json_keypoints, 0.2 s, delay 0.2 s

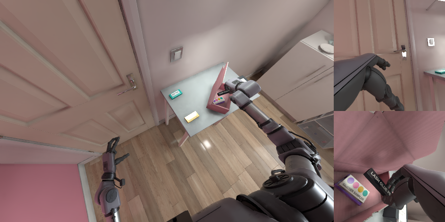R 471 -617 131, 2 -37 -93, 100 -4 4, 17, tips 15 30 124, 22 62 125, 5 62 126, -12 43 55, -28 40 50. L 401 174 113, 55 -56 -62, -79 -13 -59, 96, tips 15 12 123, 26 -105 124, 5 -106 125, -11 -40 66, -27 -38 60. Base. Camera 216 -25 782, 39 -17 -90, -41 -91 0
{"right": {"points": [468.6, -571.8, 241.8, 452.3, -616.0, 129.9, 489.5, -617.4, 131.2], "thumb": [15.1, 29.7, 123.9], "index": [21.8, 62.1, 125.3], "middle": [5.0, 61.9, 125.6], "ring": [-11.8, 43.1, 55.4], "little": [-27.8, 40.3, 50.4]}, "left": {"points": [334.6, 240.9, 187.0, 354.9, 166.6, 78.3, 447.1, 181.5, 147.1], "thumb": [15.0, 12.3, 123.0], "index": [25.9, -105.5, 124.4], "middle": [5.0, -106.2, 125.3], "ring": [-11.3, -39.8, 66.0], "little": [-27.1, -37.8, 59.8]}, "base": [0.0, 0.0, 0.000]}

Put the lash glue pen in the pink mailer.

{"right": {"points": [497.0, -607.9, 221.9, 490.9, -649.4, 108.9, 513.2, -650.2, 110.2], "thumb": [16.1, 41.4, 121.0], "index": [21.8, 56.2, 123.6], "middle": [5.0, 56.0, 123.5], "ring": [-11.7, 43.1, 55.3], "little": [-27.6, 40.4, 50.3]}, "left": {"points": [334.8, 241.1, 187.0, 355.0, 166.6, 78.3, 447.2, 181.5, 147.1], "thumb": [15.0, 11.9, 123.1], "index": [25.9, -105.4, 124.4], "ring": [-11.2, -40.2, 66.2], "little": [-26.8, -37.4, 59.9]}, "base": [0.0, 0.1, 0.000]}
